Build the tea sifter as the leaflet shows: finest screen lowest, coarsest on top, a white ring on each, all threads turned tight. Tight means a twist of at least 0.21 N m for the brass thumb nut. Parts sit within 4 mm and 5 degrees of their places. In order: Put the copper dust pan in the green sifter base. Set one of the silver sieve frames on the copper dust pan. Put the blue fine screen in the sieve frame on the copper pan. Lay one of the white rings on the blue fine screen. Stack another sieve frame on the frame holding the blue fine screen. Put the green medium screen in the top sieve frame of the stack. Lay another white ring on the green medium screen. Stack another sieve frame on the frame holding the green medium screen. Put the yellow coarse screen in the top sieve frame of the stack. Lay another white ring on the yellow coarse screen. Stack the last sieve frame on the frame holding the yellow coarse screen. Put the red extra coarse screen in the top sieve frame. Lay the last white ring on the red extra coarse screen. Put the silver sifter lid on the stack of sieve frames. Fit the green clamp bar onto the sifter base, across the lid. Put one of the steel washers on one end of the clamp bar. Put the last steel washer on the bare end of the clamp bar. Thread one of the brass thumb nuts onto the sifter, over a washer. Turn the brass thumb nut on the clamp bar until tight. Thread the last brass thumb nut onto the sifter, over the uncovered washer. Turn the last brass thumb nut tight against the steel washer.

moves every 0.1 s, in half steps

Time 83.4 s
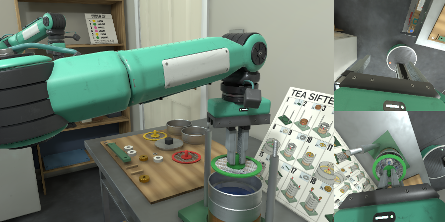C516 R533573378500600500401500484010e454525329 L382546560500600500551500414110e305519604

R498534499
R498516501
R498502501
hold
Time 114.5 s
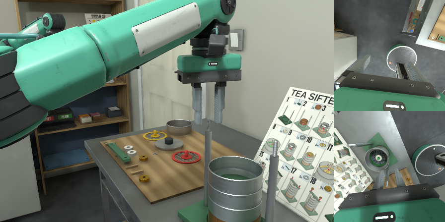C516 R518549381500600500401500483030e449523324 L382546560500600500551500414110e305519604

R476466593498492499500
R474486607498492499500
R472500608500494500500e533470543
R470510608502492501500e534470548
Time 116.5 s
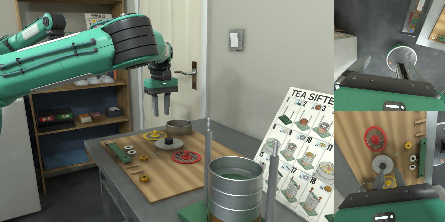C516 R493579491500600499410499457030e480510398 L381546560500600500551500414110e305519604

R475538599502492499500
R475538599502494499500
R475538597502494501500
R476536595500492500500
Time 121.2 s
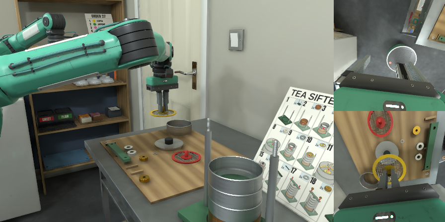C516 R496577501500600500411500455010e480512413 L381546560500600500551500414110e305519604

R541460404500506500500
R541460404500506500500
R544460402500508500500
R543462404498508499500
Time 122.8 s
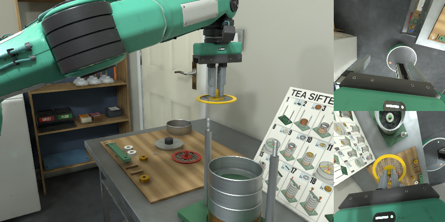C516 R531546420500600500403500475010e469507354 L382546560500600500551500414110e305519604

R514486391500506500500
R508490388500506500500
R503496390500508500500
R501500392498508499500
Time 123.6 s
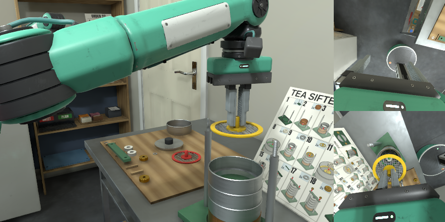C516 R533554379500600500401500484010e456518332 L381546560500600500551500414110e305519604

R500584487
R499572498
R498550501
R498532501
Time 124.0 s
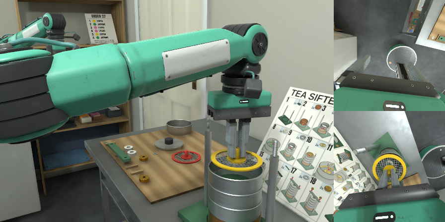C516 R533569378500600499401500484010e454523329 L382546560500600500551500414110e305519604

R498514501
hold
hold
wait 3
R495496503
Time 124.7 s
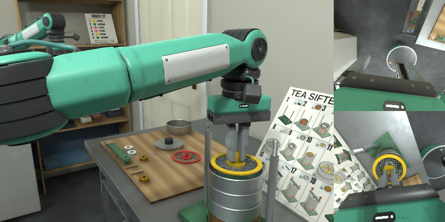C516 R533570378500600500401500484010e454524329 L382546560500600500551500414110e305519604

hold
hold
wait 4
R498500501
R498504501
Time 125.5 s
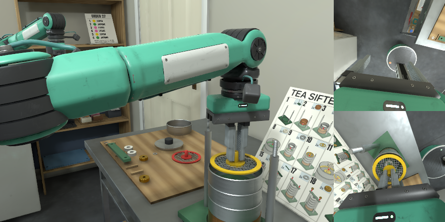C516 R533570379500600500401500484010e454524329 L382546560500600500551500414110e305519604

R498508501
R498508499
R498508499
R498510499
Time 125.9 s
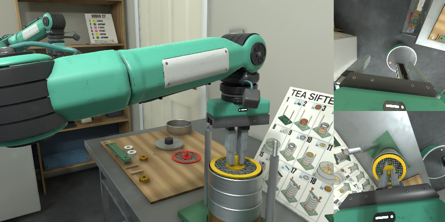C516 R533572379500600500401500484010e454524329 L382546560500600500551500414110e305519604

R498510501
R498508501
R498508499
R498510499
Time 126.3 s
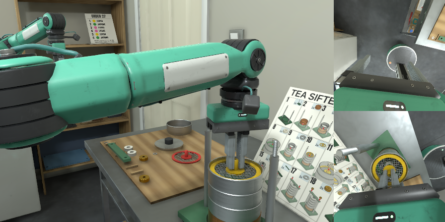C516 R533575379500600500401500484010e454525329 L382546560500600500551500414110e305519604

R498510499
R498508499
R498508499
R498508501
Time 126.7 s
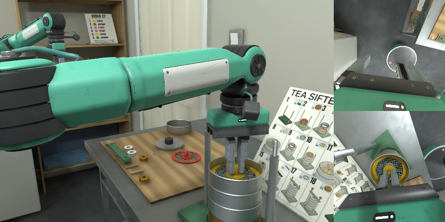C516 R533577379500600500401500484010e454525329 L382546560500600500551500414110e305519604

R498510501
R498510499
hold
hold
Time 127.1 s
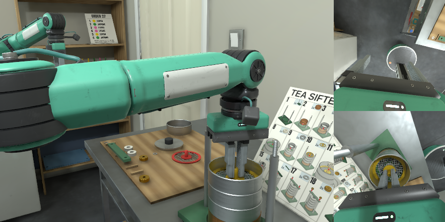C516 R533579379500600500401500484010e454526329 L381546560500600500551500414110e305519604

R498500499501500498512
hold
hold
R498498501
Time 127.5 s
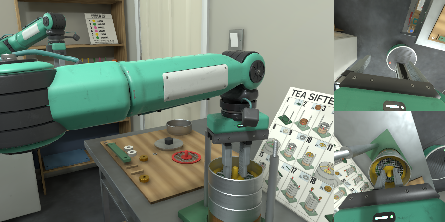C516 R533580379500600500401500484022e454526329 L382546560500600500551500414110e305519604

R498488501
R498468501e503486505
R498444499
R496418499
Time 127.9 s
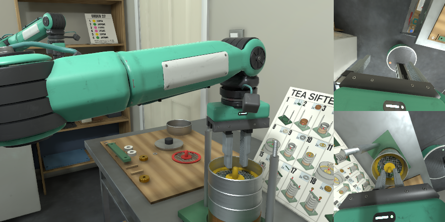C516 R533572379501600500401501484022e454524329 L382546560500600500551500414110e305519604

R496400501
R492394506
R484400520499496502518
R468420545499488502500e508470517
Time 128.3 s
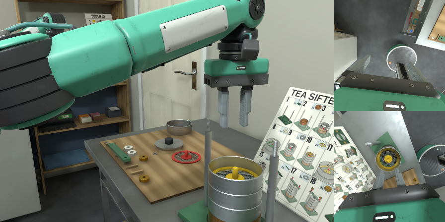C516 R531551382500600500402500482040e456519331 L382546560500600500551500414110e305519604

R455448568500480500500e509472517
R444476583500476500500e508482515
R440494589500474500500e513488519
R440504591500474500500e513490519
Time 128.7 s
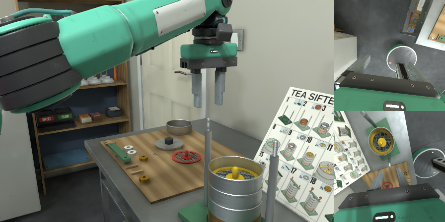C516 R520546399500600500406500465040e457515334 L382546560500600500551500414110e305519604

R440512591500474500500e515488521
R440520589500474500500
R443528585502474501500
R443538585501474502500
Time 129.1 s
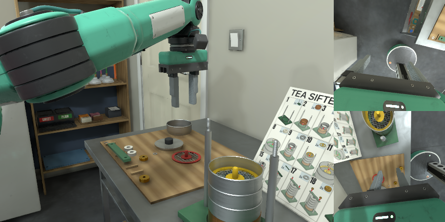C516 R508552418500600500415500448040e460513339 L382546560500600500551500414110e305519604

R444542583500474500500
R444544582500476500500e525492541
R444546582502476501500e526490545
R446544582502474501500e529492550
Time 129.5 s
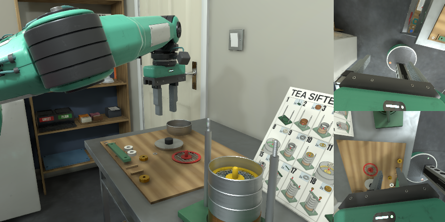C516 R497561436500600500426500433040e466512347 L382546560500600500551500414110e305519604

R446544582502474501500e531494557
R446546582500476500500
R444546582500476500500
R445544580502474501500
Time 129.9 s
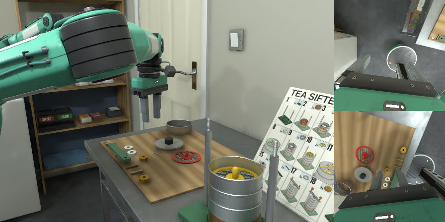C516 R485571454500600499440500420040e472511360 L382546560500600500551500414110e305519604

R447544578502474501500
R446544578500476500500e525500583
R444546582500474500500e524500588
R446544582502474501500
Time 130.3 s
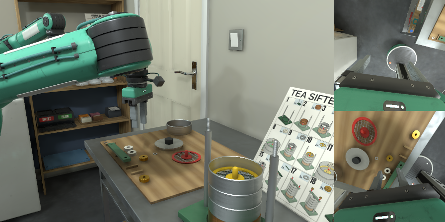C516 R474581471500600499456499410040e478511377 L381546560500600500551500414110e305519604

R447544580502476501500
R448544576502476501500
R452544569502478499500
R464546550501484498500
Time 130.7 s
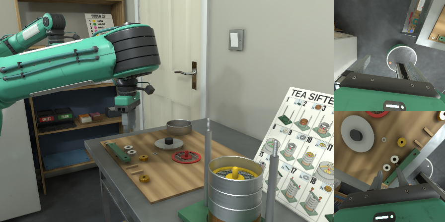C516 R464591487500600500472500404040e481515396 L381546560500600500551500414110e305519604

R478544531500490500500
R490536514
R497524503502498501500e501510511
R499510498
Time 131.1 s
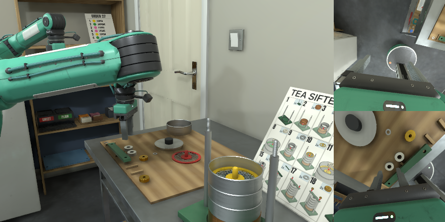C516 R462598490500600500475500403040e482518403 L381546560500600500551500414110e305519604

hold
R499498498
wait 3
R501500496
hold
hold
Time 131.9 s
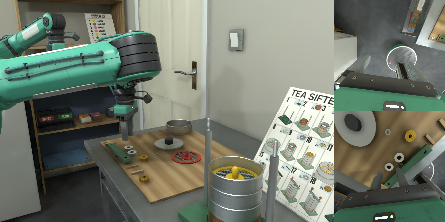C516 R462599490500600500475500403040e482519403 L381546560500600500551500414110e305519604

hold
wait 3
R498518499
R498536499
R498544499
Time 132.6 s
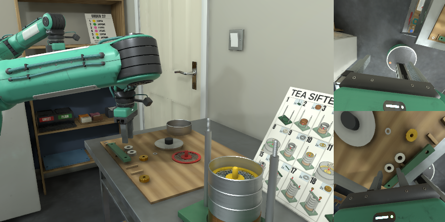C516 R462603490500600500475500403040e482521403 L381546560500600500551500414110e305519604

R498540499
R498532499
R499524498
R501512498
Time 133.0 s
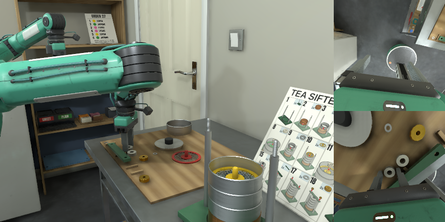C516 R462610490500600500475500403040e483525405 L381546560500600500551500414110e305519604

hold
hold
R499498498500500500460
hold
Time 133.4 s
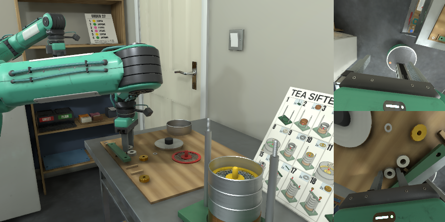C516 R462611490500600500475500403030e483525405 L381546560500600500551500414110e305519604

hold
hold
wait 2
R499476498
R499450498
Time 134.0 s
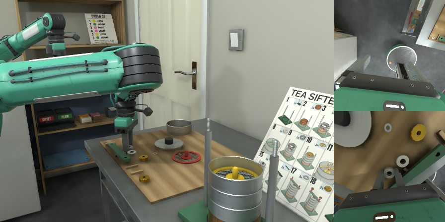C516 R462609490500600500475500403029e483524405 L381546560500600500551500414110e305519604

R501420496e495456488
R503402488500502500500
R515402469500508500500
R531416446500516500500
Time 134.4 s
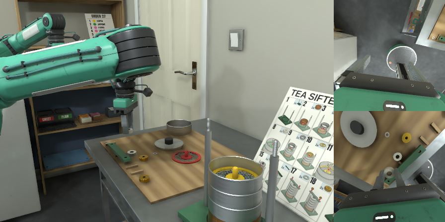C516 R463591488500600500473500404029e481515399 L381546560500600500551500414110e305519604

R547434426500522500500
R553448414500526500500
R556456410500526500500e482488405
R553456412500526500500e478488412
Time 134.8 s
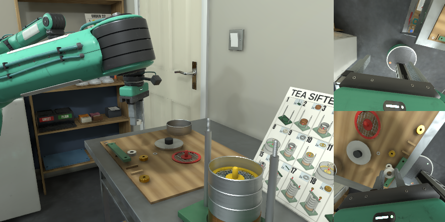C516 R474579471500600501456501410029e478511379 L381546560500600500551500414110e305519604

R553456412498526499500
R555456412498526499500
R555456412500526500500
R555456412500526500500
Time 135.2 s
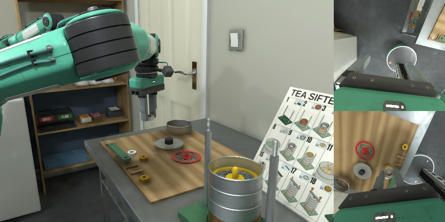C516 R486569453500600500440500420029e472511360 L381546560500600500551500414110e305519604

R553458412500526500500
R553456414498526499500e471502443
R553456412498528499500e471500450
R555454412500528500500e472504454
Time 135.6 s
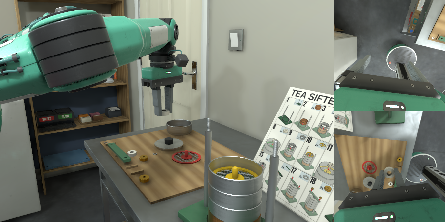C516 R498560434500600500425500434029e466512347 L381546560500600500551500414110e305519604

R555456412500526500500e475506459
R553456412498526499500
R553458412498526499500
R555462412500526500500
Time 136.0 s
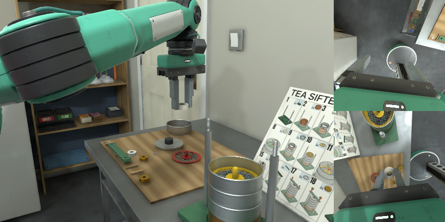C516 R509552415500600500414500450029e460514338 L382546560500600500551500414110e305519604

R556470410500526500500
R556480410499526498500
R557488408499526498500e489504486
R557496406498528499500e491502489
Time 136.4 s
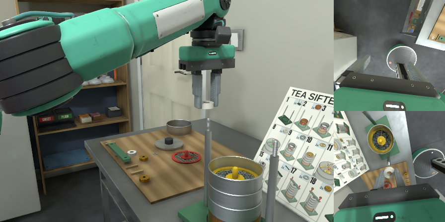C516 R522547396500600500405500467029e457516334 L382546560500600500551500414110e305519604

R555514412500528500500
R551536421500524500500
R535568446499516498500
R516586474499506498500
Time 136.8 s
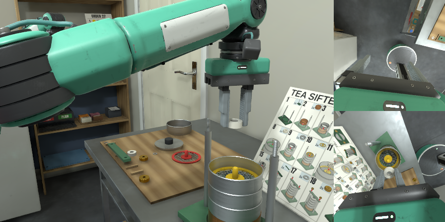C516 R532555379499600500401500484029e455519331 L382546560500600500551500414110e305519604

R504586493
R499572498
R498552501
R498534501
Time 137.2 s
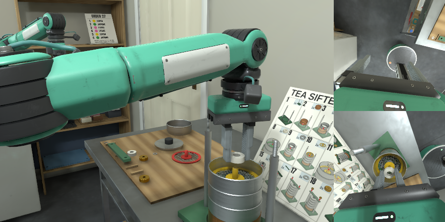C516 R533571378500600500401500484029e454524329 L382546560500600500551500414110e305519604

R498514501
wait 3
R498498499
R498498501
hold
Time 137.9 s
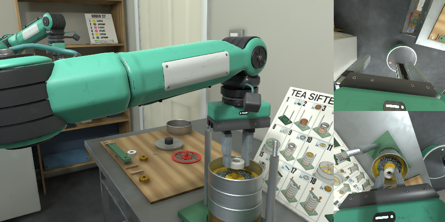C516 R533573378500600500401500484029e454525329 L382546560500600500551500414110e305519604

hold
R496498501
hold
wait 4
R498500499
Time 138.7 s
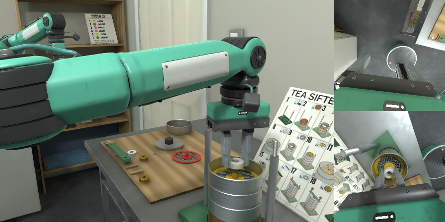C516 R533573379500600500401500484029e454525329 L382546560500600500551500414110e305519604

R498504499
R498508499
R498510501
R498510501
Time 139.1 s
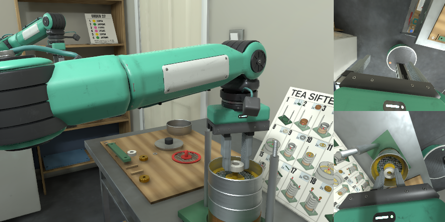C516 R533575379500600500401500484029e454525329 L382546560500600500551500414110e305519604

R498508499
R498508499
R498510499e501496502
R498510501e501496502
